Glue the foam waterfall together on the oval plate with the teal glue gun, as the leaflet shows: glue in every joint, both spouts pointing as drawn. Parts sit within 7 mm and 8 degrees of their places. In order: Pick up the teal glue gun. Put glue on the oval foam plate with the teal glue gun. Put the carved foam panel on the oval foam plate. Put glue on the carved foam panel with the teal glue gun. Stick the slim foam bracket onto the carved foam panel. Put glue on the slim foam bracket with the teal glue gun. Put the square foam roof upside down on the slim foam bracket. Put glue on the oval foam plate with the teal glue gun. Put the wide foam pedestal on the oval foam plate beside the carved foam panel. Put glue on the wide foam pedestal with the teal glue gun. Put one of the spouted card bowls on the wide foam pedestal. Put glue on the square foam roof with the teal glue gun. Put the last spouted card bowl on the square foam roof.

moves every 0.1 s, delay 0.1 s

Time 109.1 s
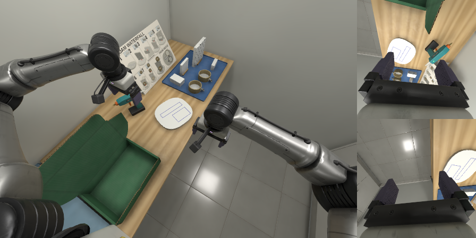C560 R530621299500600500415500552094e594582249 L453603335500600500414500551094e376569311 E530560

hold
R500499500 L500499500
R500495500e500495500 L500495500e500495500
R500490500e500490500 L500490500e500490500
R500486500e500485500 L500486500e500485500
R500483500e500482500 L500483500e500482500
R500478500e500479500 L500478500e500479500
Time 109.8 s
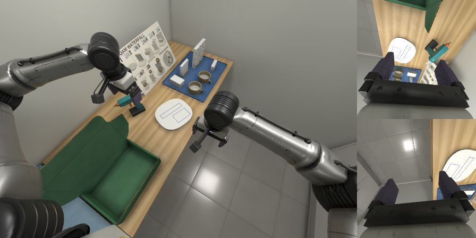C560 R530622300500600500413500549094e596583252 L453604334500600500413500549094e376570308 E530560

R500473500e500476500 L500473500e501477500
R500472500e500475500 L500473500e501476500
R500474500e500475500 L500475500e500476500
R500476500e500476500 L500476500e500476500
R500477500e500476500 L500476500e500476500
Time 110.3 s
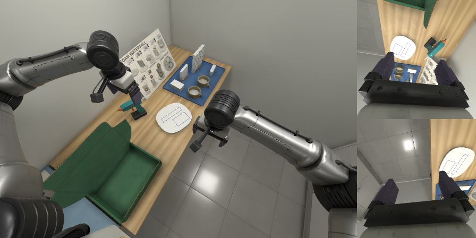C560 R521615300500600500414500550094e586576251 L444597334500600500413500550094e367563309 E530560

R500476500e500476500 L500475500e500476500
R500476500e500476500 L500475500e500476500
R500476500e500476500 L500476500e500476500
R500476500e500476500 L500476500e500476500
R500476500e500476500 L500477500e500476500
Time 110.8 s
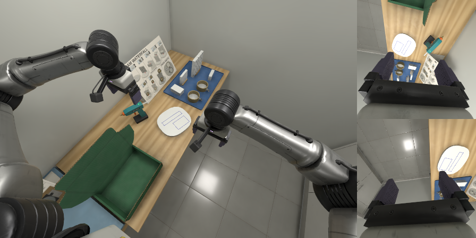C560 R529618300500600500414500550094e594580252 L452600335500600500413500550094e375567310 E530560

R500476500e500476500 L500476500e500476500
R500477500e500476500 L500476500e500476500
R500477500e500477500 L500476500e500476500
R500477500e500477500 L500477500e500477500
R500477500e500478500 L500478500e500478500
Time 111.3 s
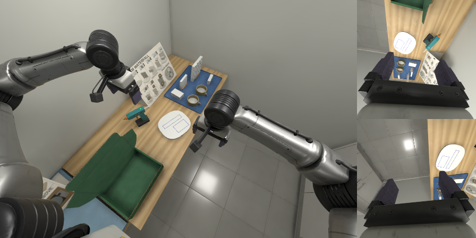C561 R529616301500600500413500550094e594577252 L451598334500600500413500549094e375564309 E530560

R500478500e500478500 L500479500e500478500
R500479500e500478500 L500479500e500478500
R500479500e500478500 L500478500e500478500
R500479500e500479500 L500479500e500478500
R500478500e500479500 L500479500e500478500
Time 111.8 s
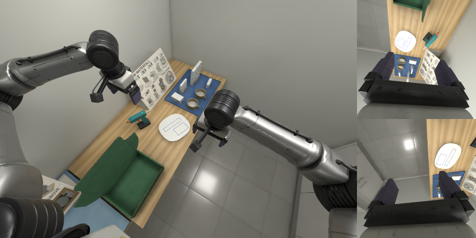C560 R533617302500600500413500549094e599578254 L455600335500600500412500548094e379565308 E530560

R500479500e500479500 L500479500e500479500
R500480500e500479500 L500479500e500480500
R500482500e500480500 L500481500e500480500
R500485500e500483499 L500485500e500481500
R500490500e500488499 L500490500e500486500
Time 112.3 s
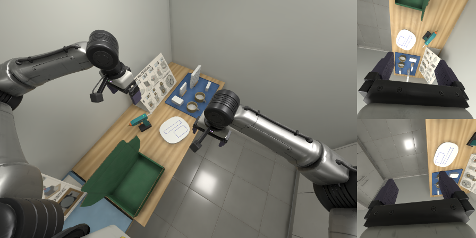C560 R528619301500600500413500550094e594581252 L451602334500600500413500549094e374568309 E530560

R500495500 Le500492501
L500499500
hold
hold
R500499500
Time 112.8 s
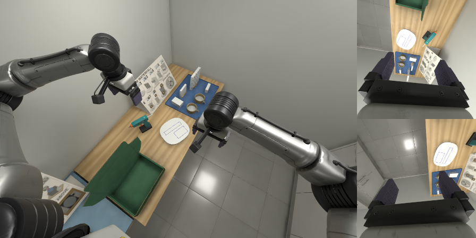C560 R530622298500600500413500550094e595584249 L452605332500600500413500549094e376570306 E530560

R500499500500500500490 L500500500500500500468
R505504496 L507506498501498500500
R512510491 L516516496502496500500
R520517485 L525526493503493500500
R524520483 L530532493504491500500
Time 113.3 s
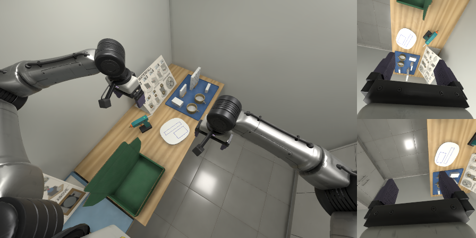C560 R534626294500600500413500550094e599586245 L458610330500600503410498544080e379572309 E530560

R527523480 L534536492504490500500
R529524479 L536537491505490499500
R529525478 L537538491505490499500
R529525478e522509469 L536538491505490500500
R530525478e521507468 L536538491505490500500
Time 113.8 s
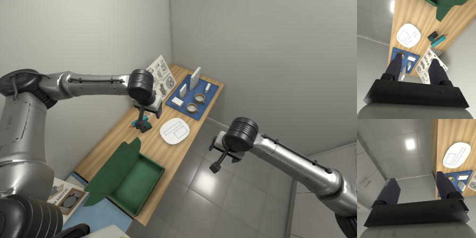C560 R549638284500600500413500550084e611592230 L476630326498599511404495527062e395581318 E530560

R530525478 L536537491505490499500
R529525478 L535537491504490499500
R530525478 L535538491504490500500
R530525479 L536538490505490500500e543523506
R529524479 L536537490505490500500
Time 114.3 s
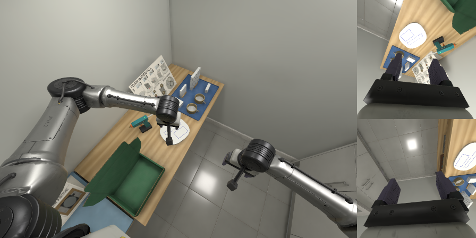C560 R564652272500600500413500550084e619597213 L495650321496598518401494509062e416594323 E530560

R526523480 L534535492505491500500
R525521482 L531533492504491500500
R521518484 L527529493504492500500
R519515487e506498481 L523524494503493499500
R512510491 L515515496502496499500
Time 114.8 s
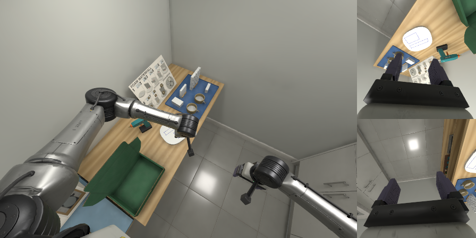C560 R576662263500600500413500550084e624598200 L510665317493597525400494493062e434605321 E530560

L506507498
hold
hold
hold
B501500502
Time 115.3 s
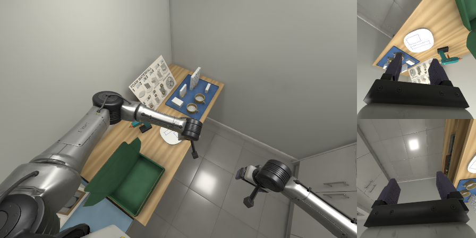C560 R577663263500600500413500550084e624598198 L511668317493597525400495492062e436607321 E530560

R500500500 B504500507
B507500514
B511500521
B515500528
B519499534
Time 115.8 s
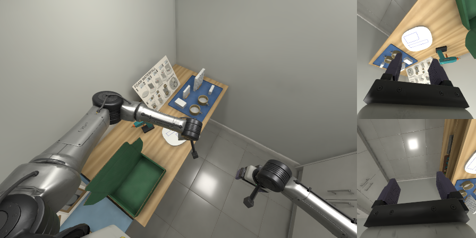C560 R576661269500600500412500548084e625596206 L509666321492597525401495490062e434605323 E530560

B523498541
B527497547
B531496552
B535495557
B540493563
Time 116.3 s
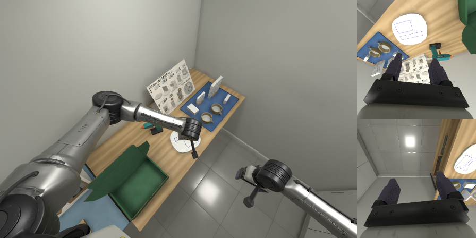C560 R573658264500600500413500549084e619593196 L507662318493597525401495491062e433601321 E530560

B544490568
B547486573
B550482576
B552479580
B555475583
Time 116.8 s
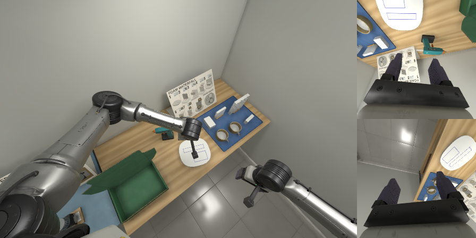C561 R578663271500600500410500544084e629598211 L508667321491597525401495486062e433606320 E530560

B556470585
B556464587
B555460588
L500500500 B554456590
B551453590
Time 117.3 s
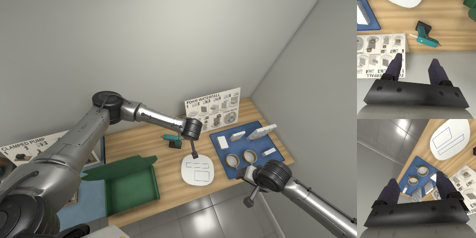C561 R578663271500600500411500545084e629598210 L509668321492597525401495486062e434607320 E530560

B548450590
B544448589
B539445588
B534445586
B530446583
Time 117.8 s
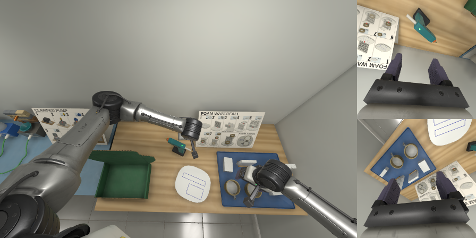C560 R578663271500600500410500545084e628598210 L509667321492597525401495486062e433606321 E530560

B525447581
B520448578
B516451574
B513454570
B510458565
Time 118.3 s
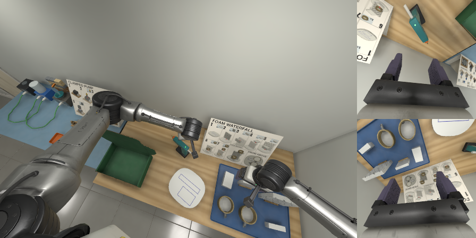C561 R573661262500600500411500546084e623596200 L505666313492597525401495488062e429605314 E530560

B506462560
B503466555
B502471550
B502475544
B500479537
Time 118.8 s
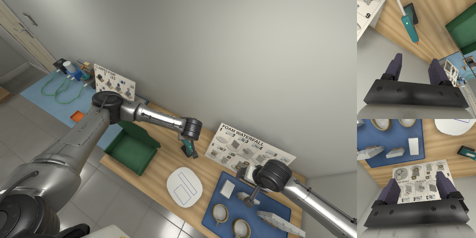C561 R575664268500600500412500547084e624599206 L507668320492597525401495489062e432607321 E530560

B499483530
B499487524
B500491517
B500494510
hold
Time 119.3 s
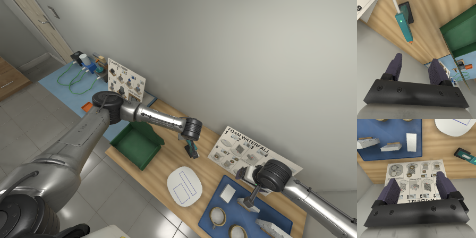C561 R576664265500600500413500549084e623599202 L510668319493597525401495491062e434607322 E530560

hold
hold
hold
hold
E496501
E476507
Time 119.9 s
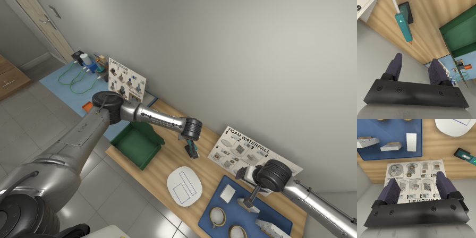C561 R576664265500600500413500550084e623599201 L510668319493597525400495492062e434607323 E530560

E446516
E415525
E399529
E405527
E431520
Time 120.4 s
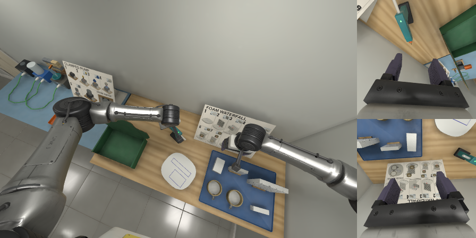C565 R565664290500600500403500524084e628599241 L487669324486597522407495465062e413608306 E508567

hold
hold
hold
hold
hold
hold
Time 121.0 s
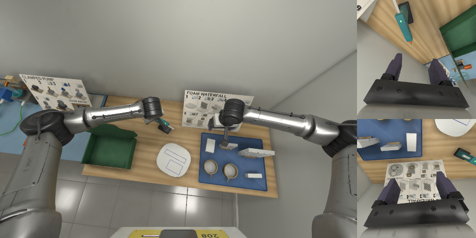C569 R548659299500600500400500500084e621594267 L464663313481597518418495444062e397603279 E500569

L506512502501496501500
L512525504503492502500
L520536504504490502500
L524539505505489502500
L526543506505487503500e542525502
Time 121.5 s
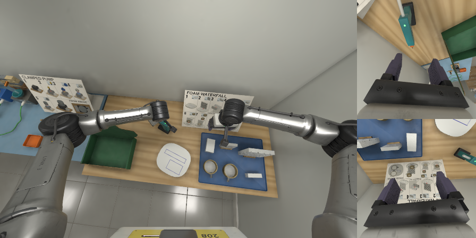C569 R548659303500600500400500501084e620594270 L470676320476595520425496434062e407611285 E500569

L526544506505486503500
L522543507505487503500
L515542506505487503500
L506537506505488503500
L500531506504490502500
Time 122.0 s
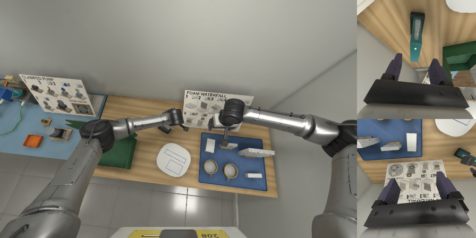C569 R548659303500600500400500501084e620594270 L480696323467592521442498419062e424621283 E500569

L497518504503494501500
hold
hold
hold
L495510503500501500500e500500500
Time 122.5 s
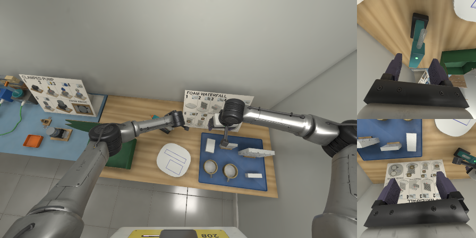C569 R548659299500600500400500500084e621594267 L479702320464591522448500414062e430625276 E500569

L489520506e502502498
L487525507500501499500
L490524506
L492521505
L494516503
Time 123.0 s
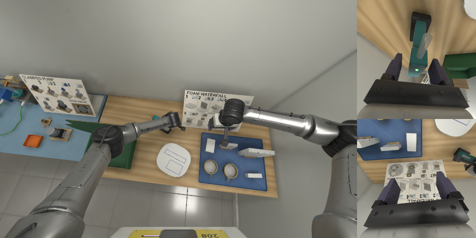C569 R548659299500600500400500500084e621594267 L474713323465591522447500415062e433628274 E500569

L497508502
L499502501
hold
L500500500500500500460
L500500500500500501460
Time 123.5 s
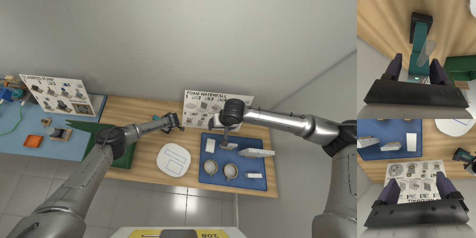C569 R548659299500600500400500500084e620594267 L473715323465591522447500415062e434629273 E500569

L500500500500500500460
L500500500500500500500
L499500500500500500460
L500500500500500500460
L500500500500500500466
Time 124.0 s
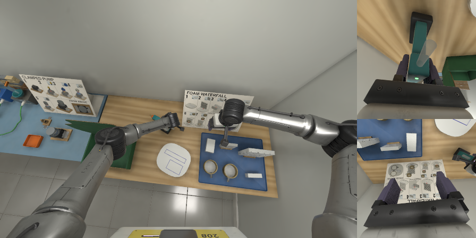C569 R548659299500600500400500500084e621594267 L473715323464591522447500415032e434629273 E500569

hold
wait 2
L500487500500500499500
R498502499500499501500 L501475499499501498500
R485513492497495506500 L501471498497502492500e471486507
R472524484494491511500 L503476493495503486500
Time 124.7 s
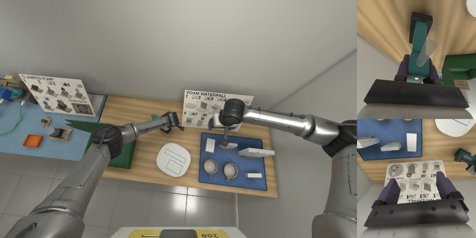C569 R547659302499600500400499500084e619595270 L473709327467592522446501416032e426626280 E500569

R468527481492488515500 L503480485494504483500
R471523483492487515500 L504482478494504482500
R475521485493488515500 L505485472494504481500
R474521485493488515500 L505488468494504482500e464499486
R474521485493489514500 L504492463494504482500e466501483
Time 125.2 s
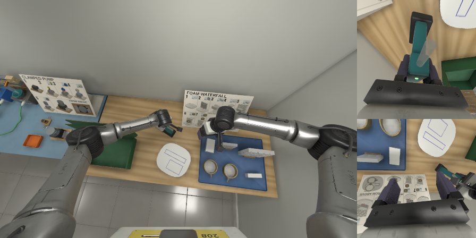C569 R532672294476596484406473481084e614605269 L475700317498599512441509419032e407624275 E500569

R474520486493489513500 L506493460494505481500e468502480
R474520485494490513500 L505495457494505481500e470504477
R475520484494490513500 L505497455493504482500e473505476
R476520485494490512500 L506500455493504482500e475506475
R476520486494490512500 L506501456493504481500e478505475
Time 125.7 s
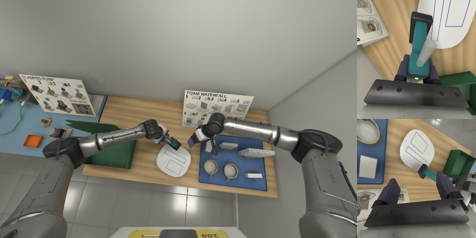C569 R519683282459585467420449468084e607616266 L478698291530595500441519422032e393626259 E500569

R476519486493489512500 L505504458494504481500e481505476
R477519485493489513500 L505505460494504481500
R478519486494490513500 L505507463494504482500
R479519485494490512500 L505509466493505482500
R480518486494490512500 L504512472493505482500
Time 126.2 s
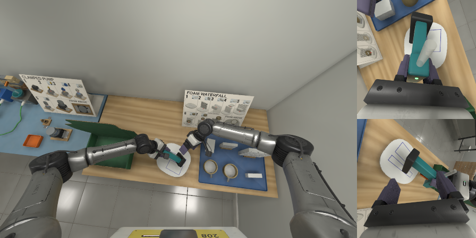C569 R508692275450571450438431462084e598625264 L481700272557582488443529423032e386628249 E500569

R482517487494490512500 L504512478494504482500
R484517487494490512500 L504512486494503483500
R485516487494490512500 L504512492495503485500
R486515488494490512500 L503510498496503487500
R489513489495491511500 L502508500497502489500
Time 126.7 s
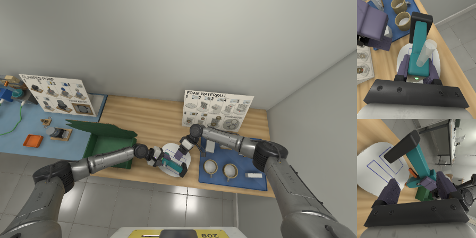C569 R498701268447551432465414462084e580637260 L483707262578558475447538424032e388636239 E500569

R491511490495492509500 L502505501498501493500
R494509492496494508500
R496506495 L500499501
hold
R500500500500499500500
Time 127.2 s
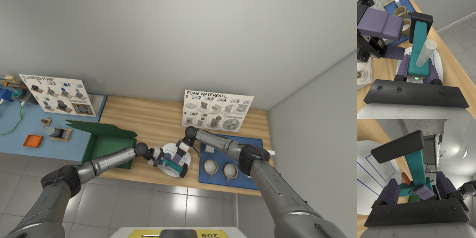C569 R495706263448539424481408466084e572641258 L483709262581551472449540424032e390638237 E500569

hold
R500500501
R499502500 L500500500
R496508495 L499503501499500499500
R491514490 L498507501498499499500
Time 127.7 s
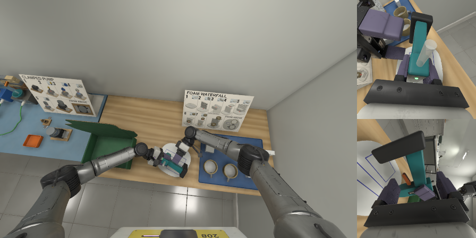C569 R495706264449539423481408465084e571641258 L483709262581551472449540424032e391639237 E500569

R488519487 L499509502
R488520487 L500509503
R490518488e484505495 L501507504
R492514491e487503497 L500506503
R496508495e492501498 L500504502
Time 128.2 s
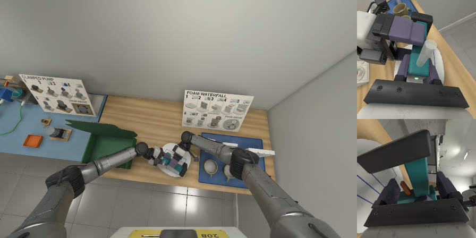C569 R489715257449539423481408466084e562645255 L483714264582551472450539423032e394641237 E500569

R499503498
hold
R500500500500500500465
L500499500
hold
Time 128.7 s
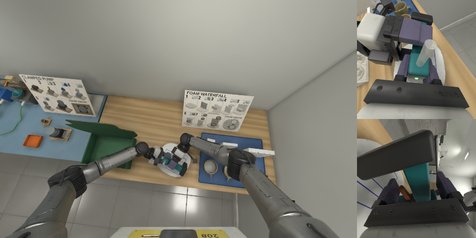C569 R488716260448539424481408466084e560644258 L482714268581551472449539423032e394641242 E500569

hold
hold
hold
hold
hold
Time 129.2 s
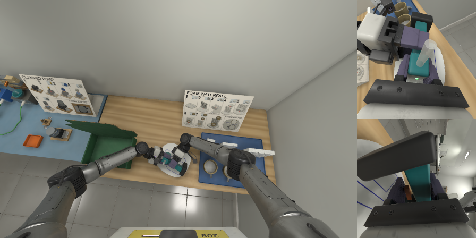C569 R489717256449539423481408466051e561645255 L483715264582551473450539423032e394641237 E500569

L502499499
R504499498 L506499497
R509499496 L510499495
R512500494 L513500493
R512500494 L513500493
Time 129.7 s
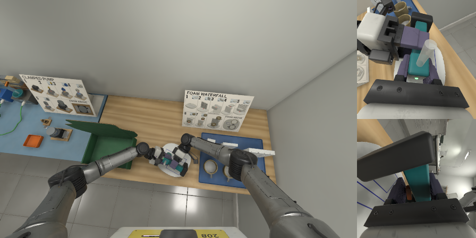C569 R490717255449539423481408466051e563645254 L484714263581551473450539423032e395641237 E500569

R511500495 L512499493
R511499495 L512499494
R511499495 L512499494
R511500494 L512499493
R511500494 L512500493e506502503
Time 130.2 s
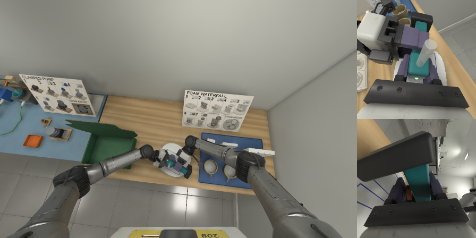C569 R497717252449539423481408466051e572645252 L491714260582551473450539423032e398643237 E500569

R511500494 L513500493e506502504
R511499495 L513499494e507503502
R511499495 L512499494e507503500
R511499495 L512499494e507503499
R511500495 L512499494
